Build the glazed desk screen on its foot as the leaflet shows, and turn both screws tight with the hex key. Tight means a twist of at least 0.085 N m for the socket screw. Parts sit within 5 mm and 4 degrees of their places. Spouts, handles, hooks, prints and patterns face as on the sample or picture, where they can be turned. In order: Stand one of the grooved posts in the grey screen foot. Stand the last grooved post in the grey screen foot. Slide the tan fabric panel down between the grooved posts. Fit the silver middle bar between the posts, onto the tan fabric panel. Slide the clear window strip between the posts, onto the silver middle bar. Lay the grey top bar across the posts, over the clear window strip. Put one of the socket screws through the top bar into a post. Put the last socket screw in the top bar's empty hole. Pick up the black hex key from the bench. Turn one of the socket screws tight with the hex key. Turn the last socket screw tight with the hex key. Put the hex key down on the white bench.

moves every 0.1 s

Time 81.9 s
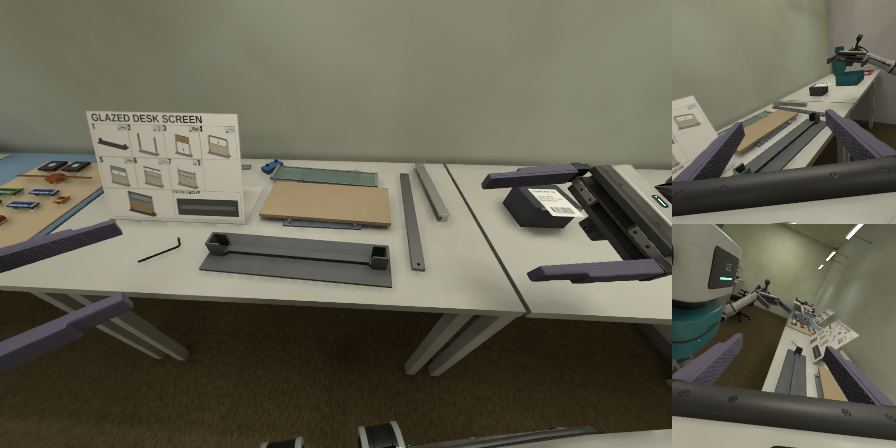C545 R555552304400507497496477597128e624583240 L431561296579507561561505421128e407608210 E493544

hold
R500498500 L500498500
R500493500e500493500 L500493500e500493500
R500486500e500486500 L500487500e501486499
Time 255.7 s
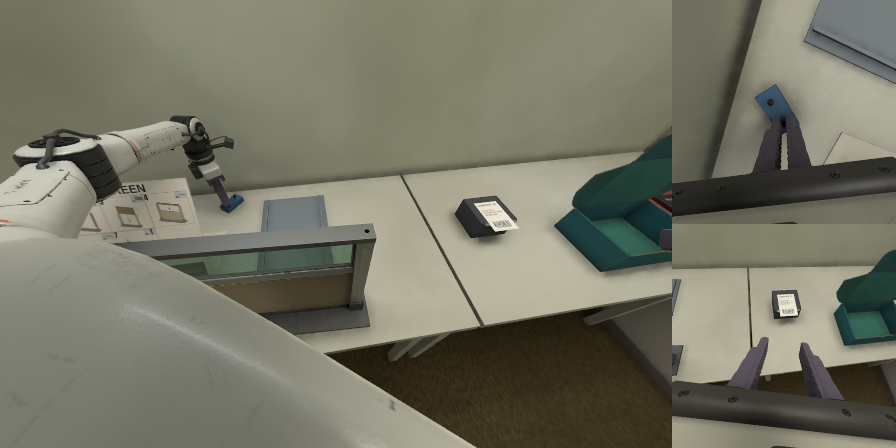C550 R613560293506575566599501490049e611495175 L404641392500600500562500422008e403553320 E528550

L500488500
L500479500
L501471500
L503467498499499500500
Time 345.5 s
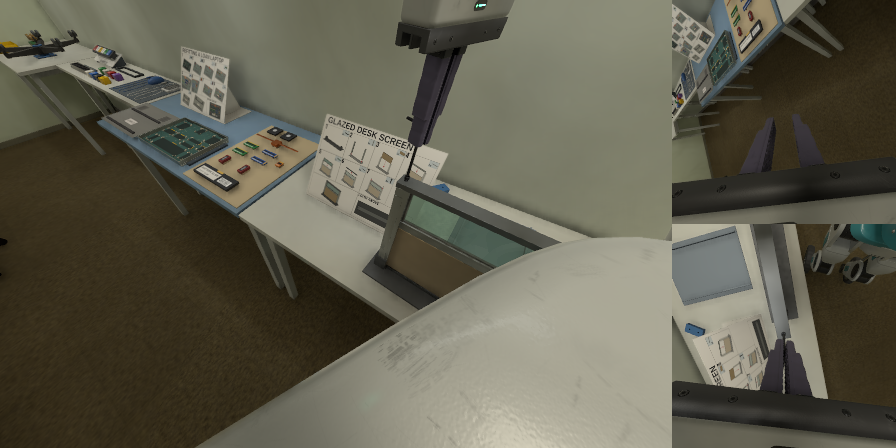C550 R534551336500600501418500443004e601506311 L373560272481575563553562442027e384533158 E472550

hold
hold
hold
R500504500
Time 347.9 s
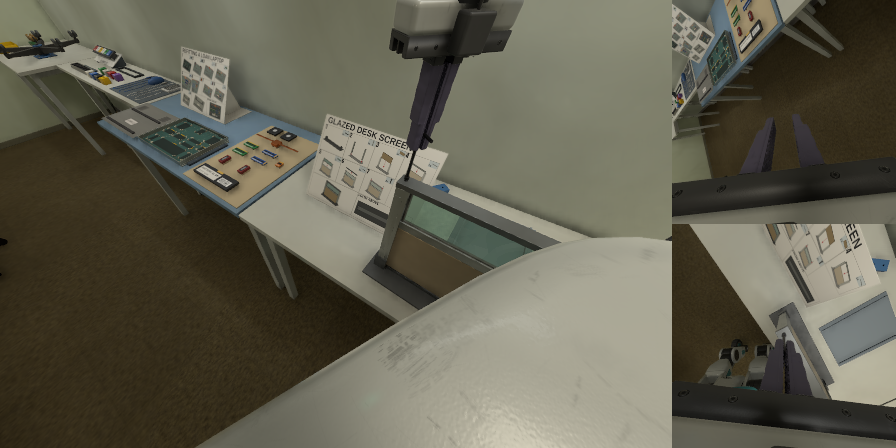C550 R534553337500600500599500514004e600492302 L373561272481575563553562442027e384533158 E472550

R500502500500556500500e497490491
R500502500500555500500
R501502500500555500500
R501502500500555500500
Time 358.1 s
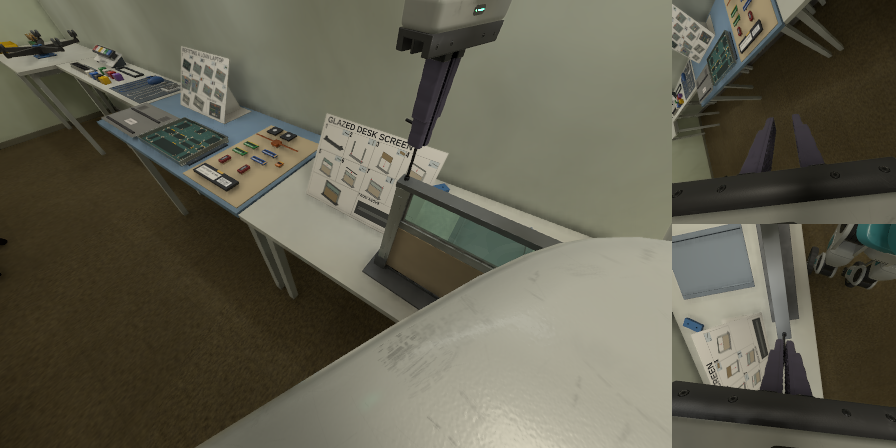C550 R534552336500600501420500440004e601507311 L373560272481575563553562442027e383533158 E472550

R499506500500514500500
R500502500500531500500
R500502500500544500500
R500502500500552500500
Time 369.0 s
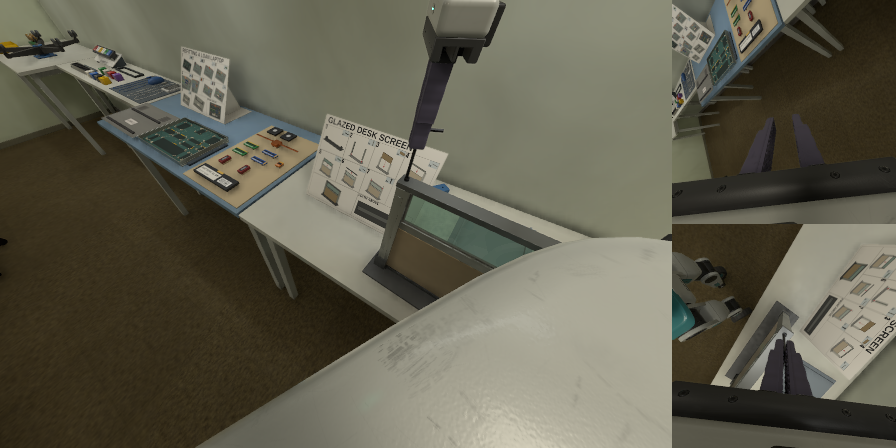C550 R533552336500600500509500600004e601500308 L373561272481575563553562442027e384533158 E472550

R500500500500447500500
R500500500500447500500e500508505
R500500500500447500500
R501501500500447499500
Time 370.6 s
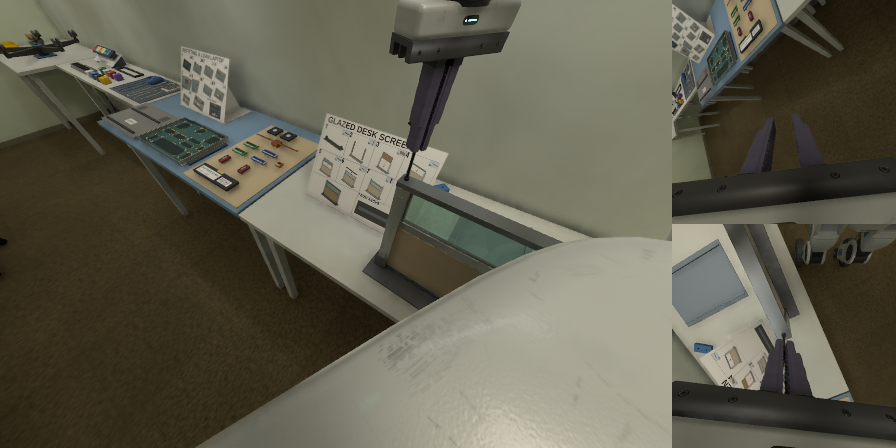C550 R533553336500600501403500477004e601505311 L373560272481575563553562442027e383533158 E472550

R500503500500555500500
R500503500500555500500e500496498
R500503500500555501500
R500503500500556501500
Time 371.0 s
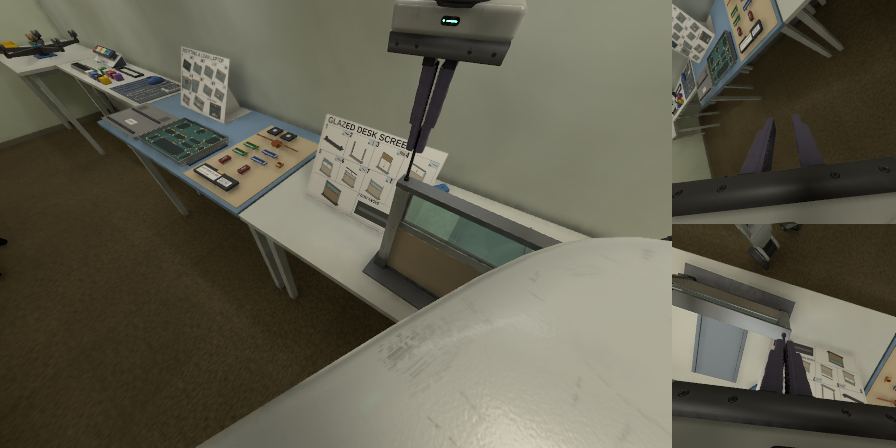C550 R533553336500600501417500556004e601503309 L373560272481575563553562442027e384533158 E472550

R500503500499556500500
R500503500499555500500e499495497
R500503501500555500500
R500503500500556500500
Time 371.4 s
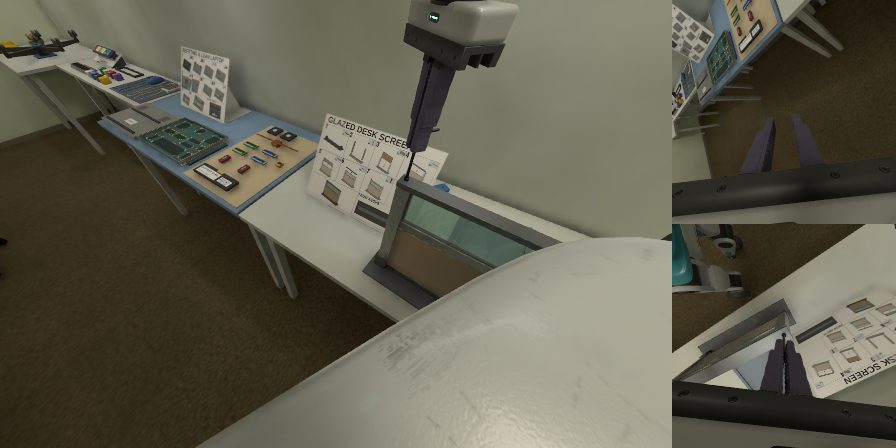C550 R533553336501600500486500599004e600499307 L373560272481575563553562442027e384533158 E472550

R500503500500556500500e500494496
R500503500500556500500
R501503500500556501500
R501503500500555501500
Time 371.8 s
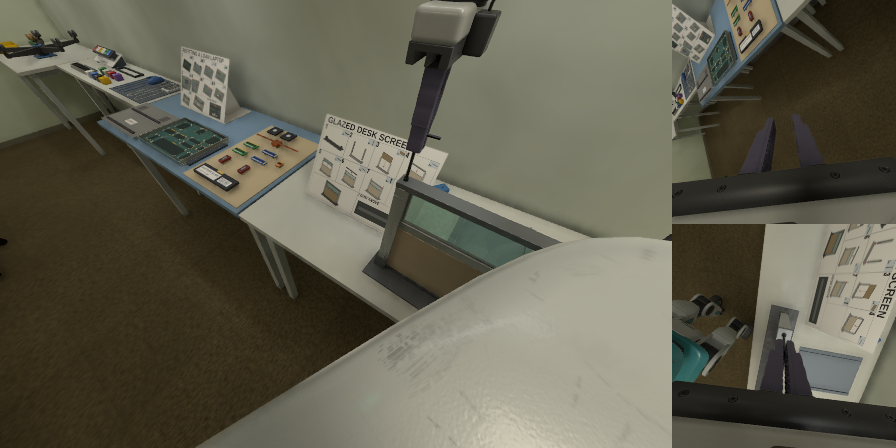C550 R533553336500600500564500576004e600496304 L373560272481575563553562442027e384533158 E472550

R500503500500555500500e499492494
R500503500499556500500
R500503500499556500500
R501503500500556500500
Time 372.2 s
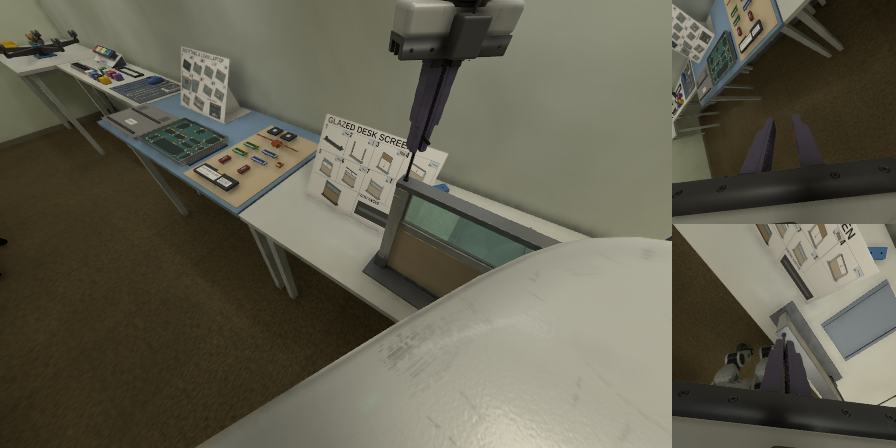C550 R533553336499600500600501504004e599491301 L373560272481575563553562442027e384533158 E472550

R501503500500556500500e499494495
R500503500500555500500
R500504500500555500500
R500504500500556500500e495487489
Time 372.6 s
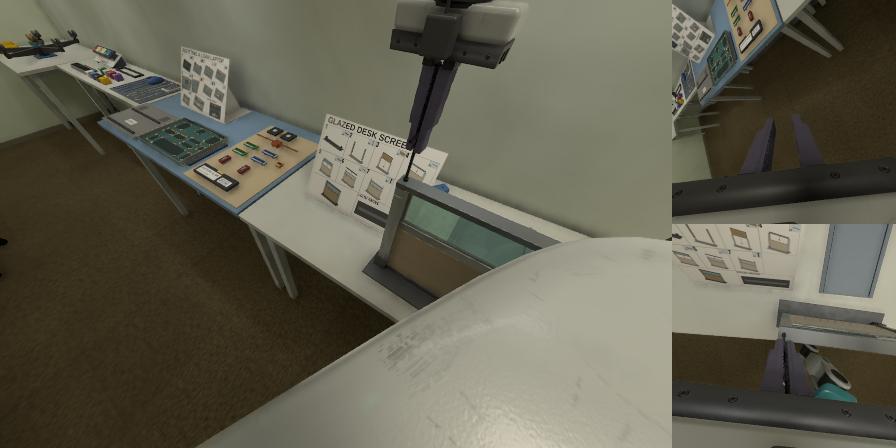C550 R533554336499600501570501429004e598487297 L373561272481575563553562442027e384533158 E472550

R501504500500556500500e494487489
R501504500500552500500e492486489
R500504500499532500500
R501504500499512500500
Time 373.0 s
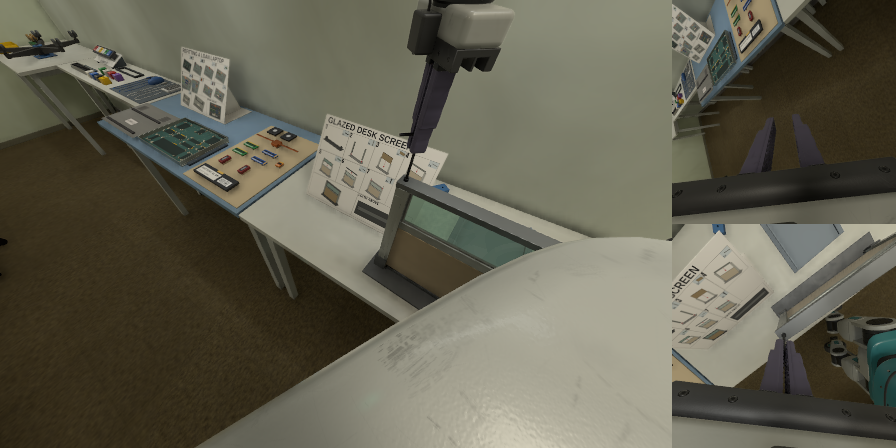C550 R533554336500600501511501401004e595481293 L373561272481575563553562442027e384533158 E472550

hold
hold
R500499500
R500495500500497500500
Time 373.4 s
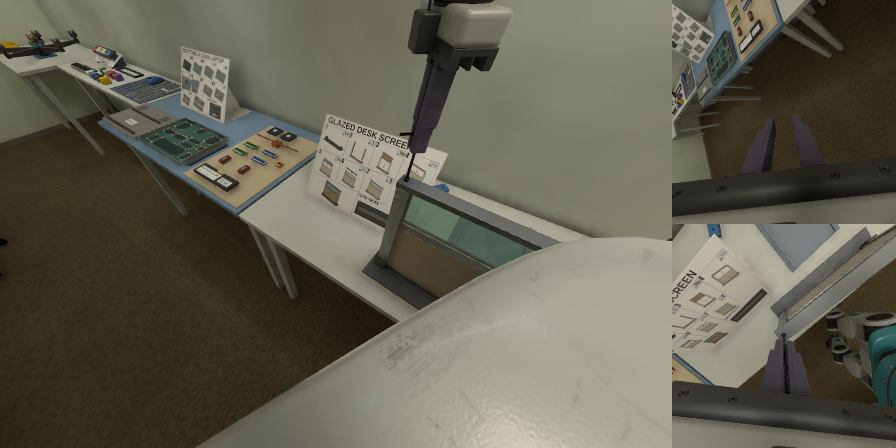C550 R534553336499600500507500400004e595481293 L373561272481575563553562442027e384533158 E472550

R500495501500478500500
R500498500500457500500
R500500501500449500500
R500500501500447500500e507516513
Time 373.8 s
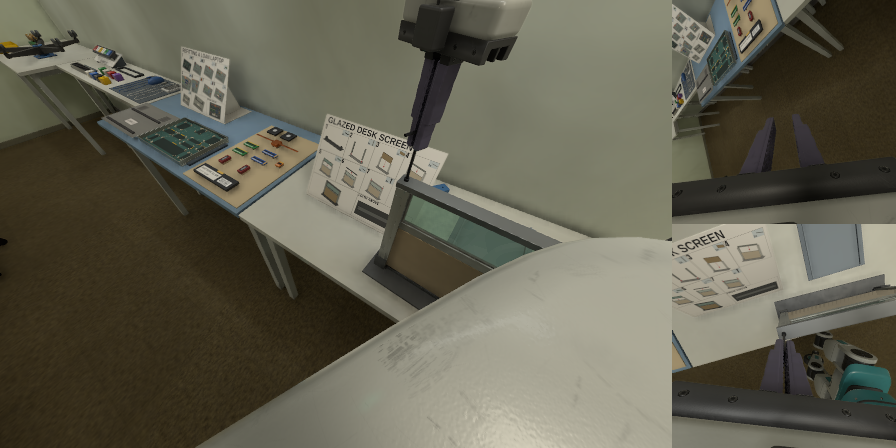C550 R533552336499600500549501413004e597485296 L373560272481575563553562442027e384533158 E472550

R499500500500447500500
R500500500500447500500
R500500500500447500500
R499500500500447500500e503513510
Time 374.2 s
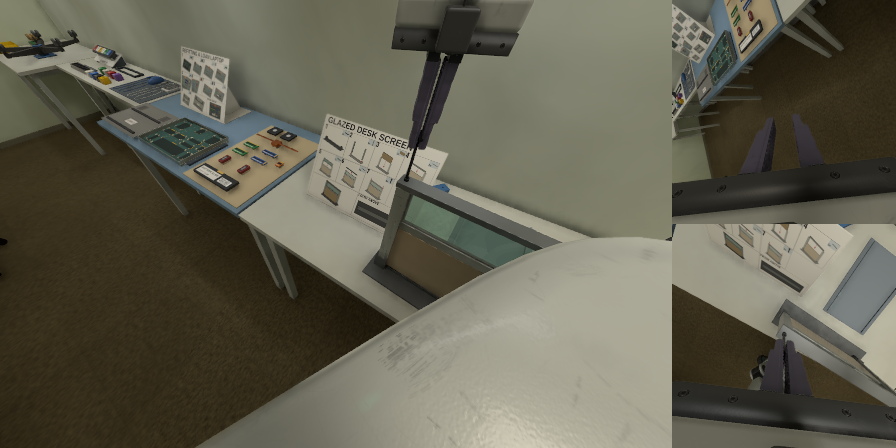C550 R533552336499600500597501475004e599491301 L373560272481575563553562442027e384533158 E472550

R500500500500447500500
R500500500499447500500
R500500500499447500500
R500500499500447500500e501510508
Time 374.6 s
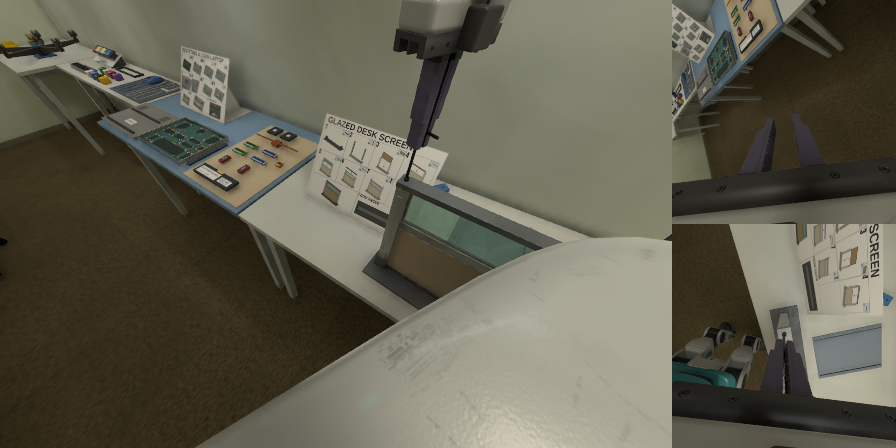C550 R533552336500600499579500562004e600495304 L373560272481575563553562442027e384533158 E472550

R499500499500447500500
R500500500500447500500
R500500500500447500500
R500500500500447500500e500509506
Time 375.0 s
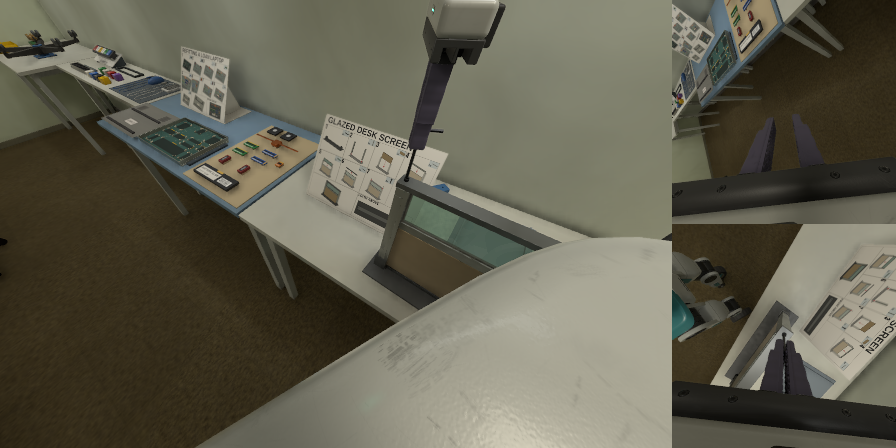C550 R533552336500600500509500600004e601499307 L373561272481575563553562442027e384533158 E472550

R500500500500447500500
R500500500499447500500
R500500499500447499500
R500500500500447500500e500508505
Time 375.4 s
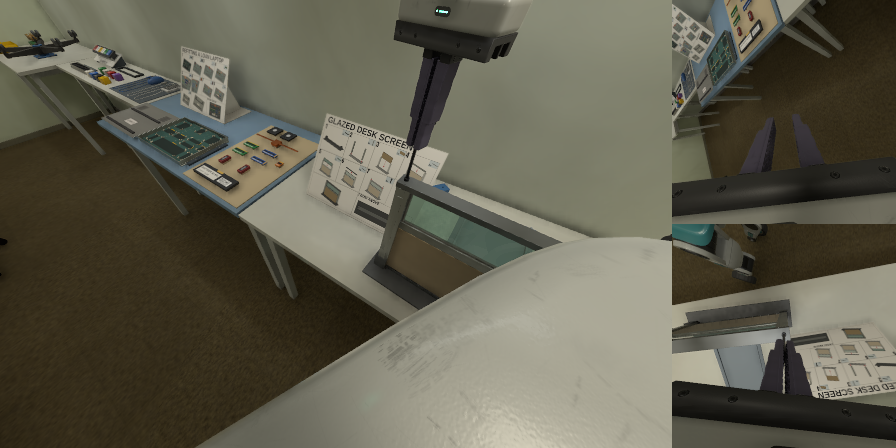C550 R533552336500600500434500575004e601502309 L373560272481575563553562442027e384533158 E472550

R500500500500447500500
R501501500500447500500
R500500500500447500500e500506504
R500500500500447499500
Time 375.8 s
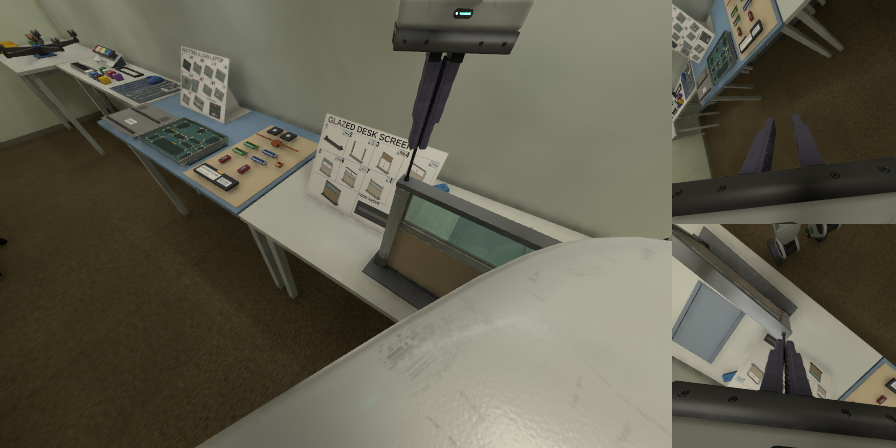C550 R533552336500600501400500503004e601505310 L373560272481575563553562442027e383533158 E472550

R500500500500447499500
R500501500500450500500e500507504
R500505500500469500500
R501508500500492500500
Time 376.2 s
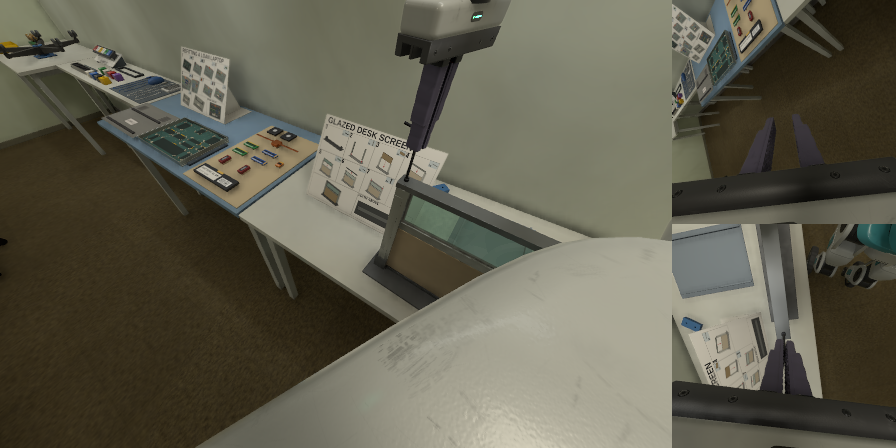C550 R533553336500600501420500440004e601508312 L373561272481575563553562442027e384533158 E472550

R500505500500514500500
R500503500500531500500
R500503500500543500500
R500503500499549500500e500497498
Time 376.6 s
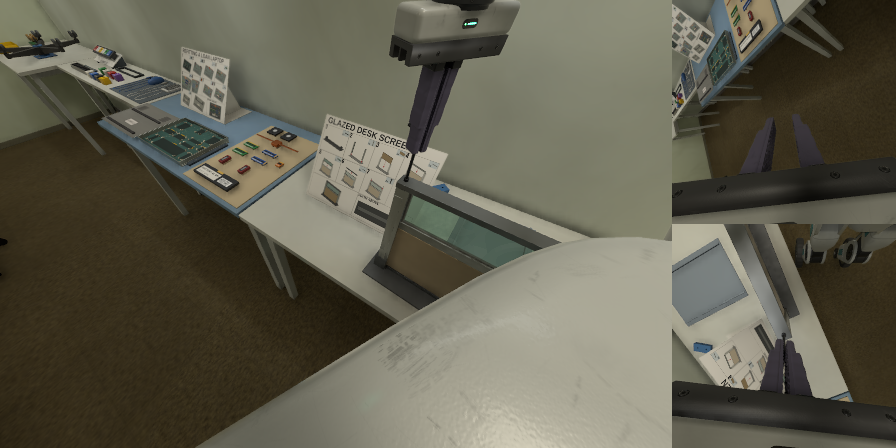C550 R533554336500600502403500476004e601507311 L373561272481575563553562442027e384533158 E472550

R500503500499552500500
R500503500500552500500
R500503500500552500500e500496498
R500503500500553500500
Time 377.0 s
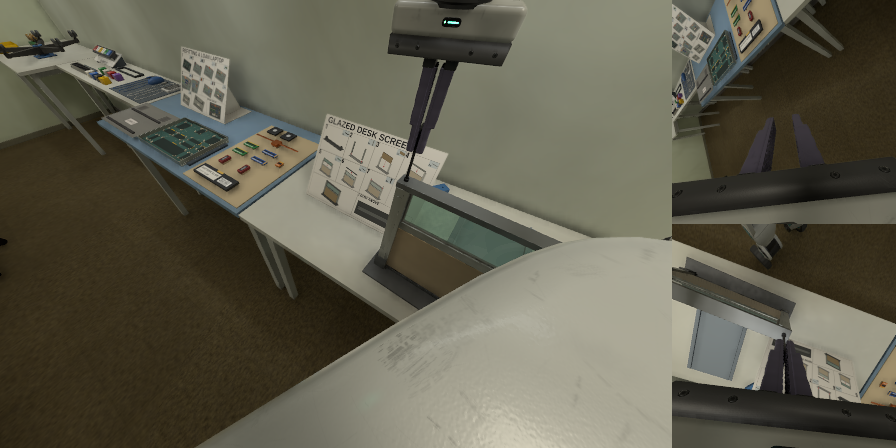C550 R533554336500600501414500551004e601504310 L373560272481575563553562442027e384533158 E472550

R500503500500553500500
R500503500500552501500e500496497
R500503500500552501500
R500503501499553500500
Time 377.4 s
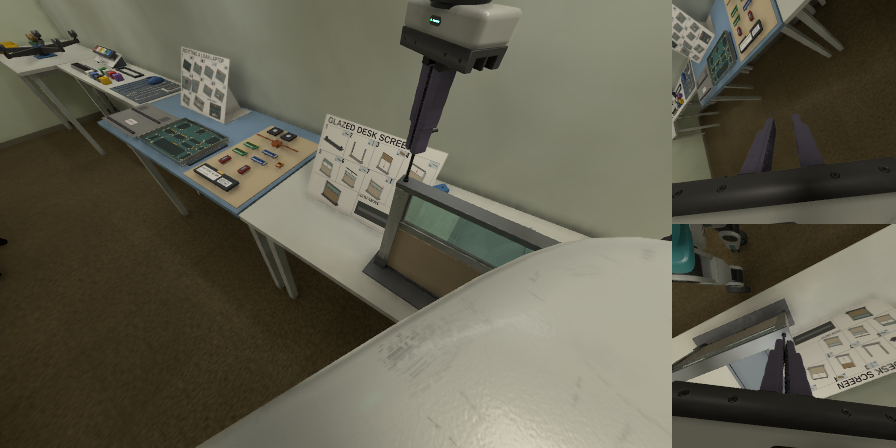C550 R533554336500600501475499597004e601502308 L373561272481575563553562442027e384533158 E472550

R500503501499553500500e499495497
R500503500500552500500
R500503500500552500500
R500503500500553500500
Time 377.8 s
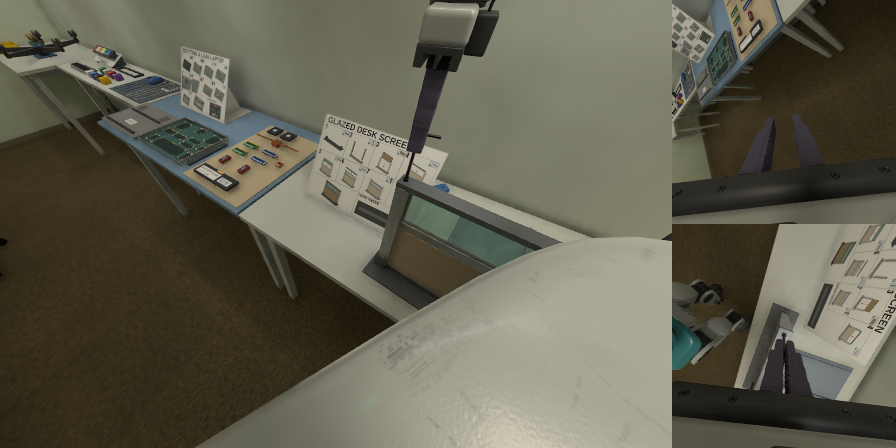C550 R533554336500600500551500586004e600498306 L373560272481575563553562442027e384533158 E472550

R500503500500553501500e501495495
R501503500500552501500
R501503500500552500500
R500503500500552500500e498492495
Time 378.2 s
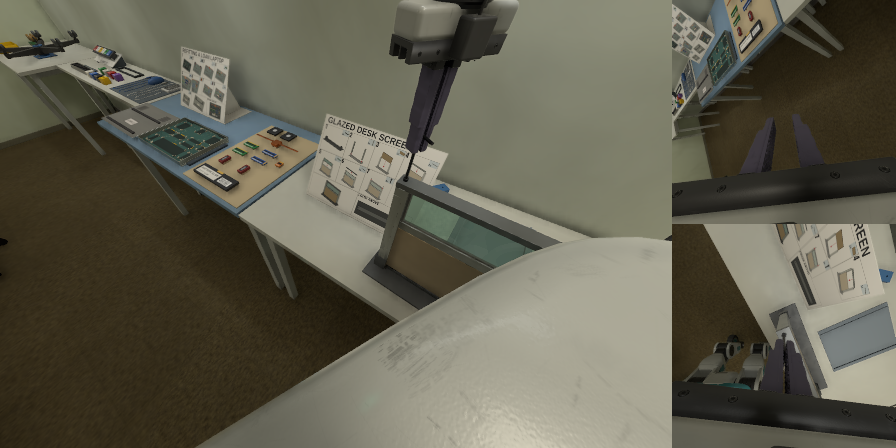C550 R533554336499600500597500524004e600495303 L373560272481575563553562442027e383533158 E472550

R500503500500553500500
R500503500500553500500
R501503500500553500500e498491492
R501503500500553500500
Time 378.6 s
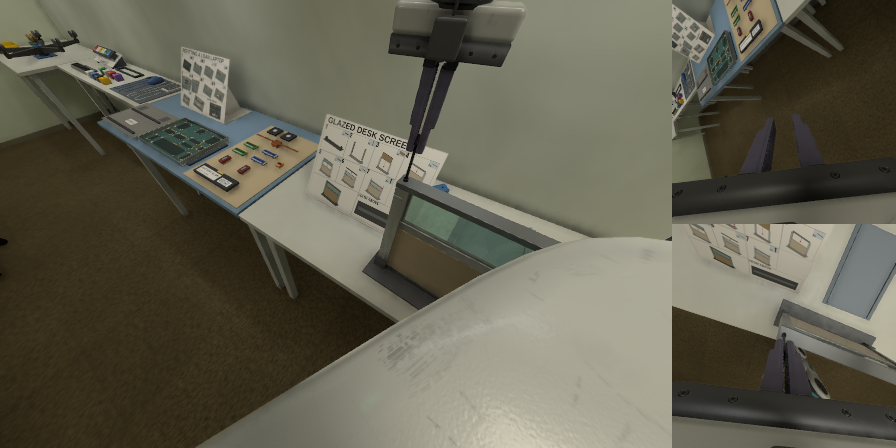C550 R533554336499600500586501449004e599491300 L373561272481575563553562442027e384533158 E472550

R501503500500553500500
R501503500500550500500
R501503500500532500500e497493495
hold
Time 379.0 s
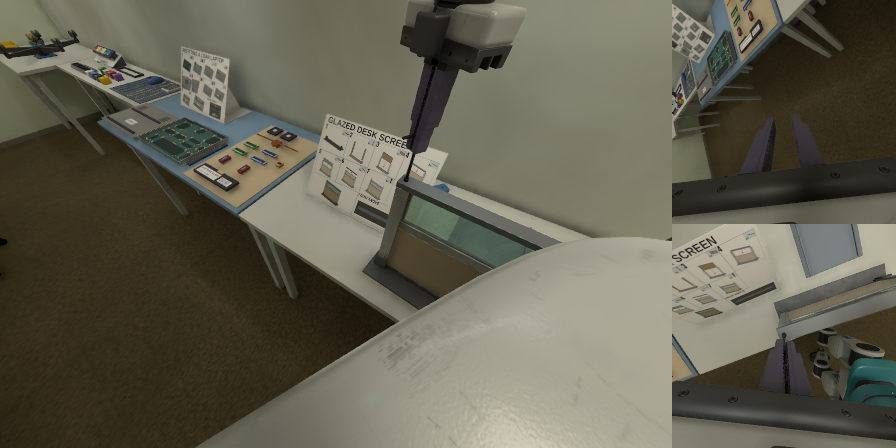C550 R533554336499600501538501408004e598486297 L373560272481575563553562442027e384533158 E472550

hold
hold
R500501500500501500500
R500499500500499500500
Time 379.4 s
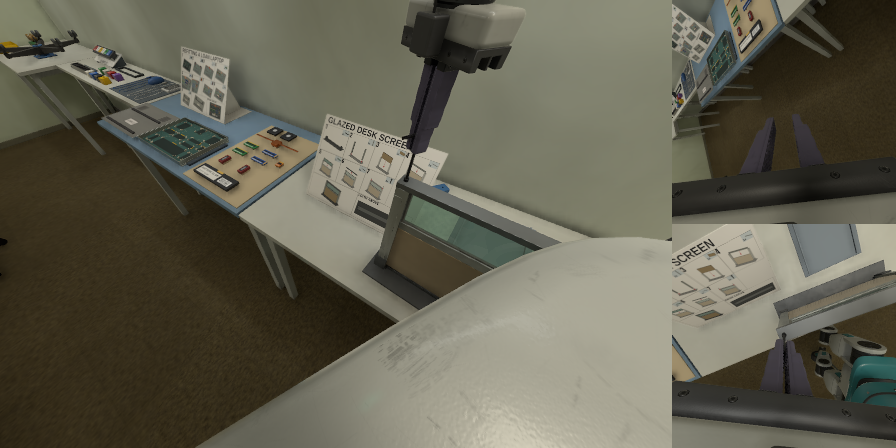C550 R533554336499600501538501407004e598486297 L373561272481575563553562442027e384533158 E472550

R500491500499497500500
R500482500499497500500
R498479500499500502500
R497483501497505504500 L501500501
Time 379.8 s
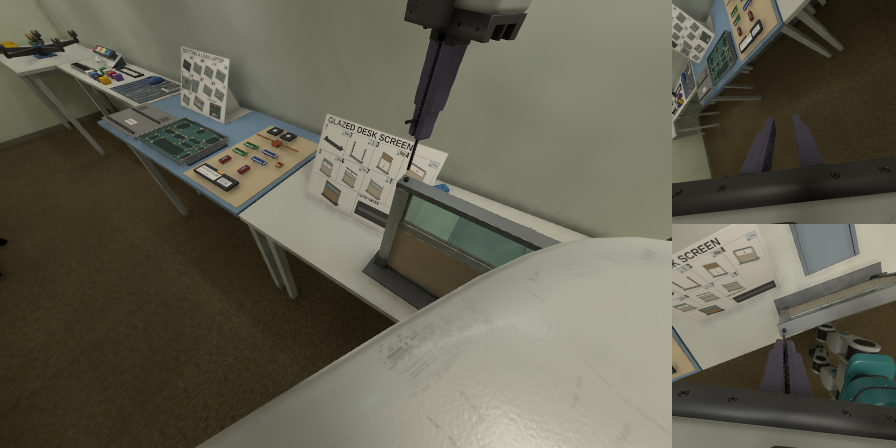C550 R533548336498600499540500408004e597485296 L373560272481575563553562442027e384533158 E472550

R495492502494509505500 L507501506500501499500
R493500503492511507500 L515501512501503497500
R492503503492513509500 L526502521502506495500
R492504503492513509500 L537502529503508493500
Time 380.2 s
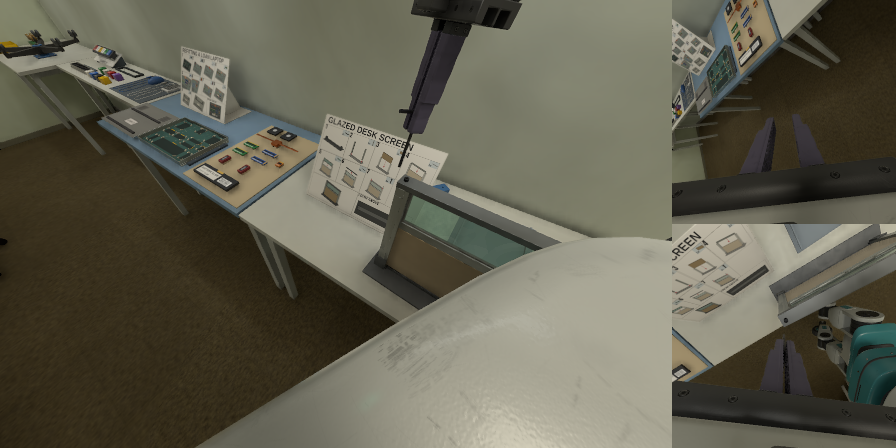C550 R530546337484598489523493403004e598487297 L382561279489575565553560440027e381534163 E472550

R492504503492513509500 L543502534504508492500
R492504504491513509500e508513506 L545503535504509492500
R491504504491513509500e508514507 L545503535503510492500
R491505504492513509500 L546502536503510491500
